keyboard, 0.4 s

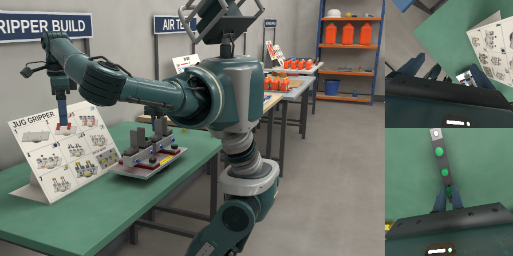R -181 521 1838, 0 100 -2, 91 -1 -42, 14. L -373 263 1063, 0 100 0, -34 0 94, 110. Base. Camera 578, 0 27 96, 100 0 0

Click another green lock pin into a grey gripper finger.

R> a4 r67 s44 q8 x14
